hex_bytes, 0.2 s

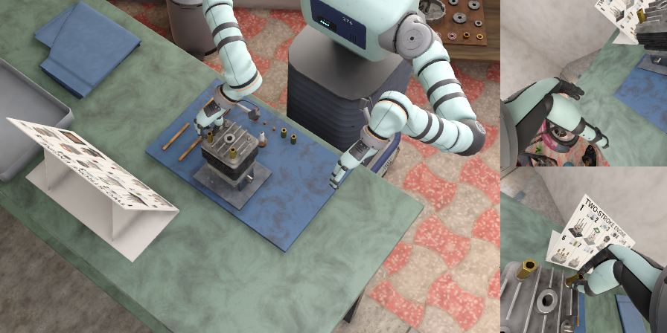R -129 1477 912, -2 100 -1, -93 -2 -37, 4, tips 12 28 104, 13 51 105, 6 37 58. L 207 1433 775, 0 100 0, 75 0 66, 81, tips 13 7 104, 17 -86 105, 3 -86 105. Base. Camera 1719, -2 87 48, 100 2 0

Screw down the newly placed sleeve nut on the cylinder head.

800800800800800800E997F87CF8057FC832800800800800800800800800800800012800800800800800800800800800800800800
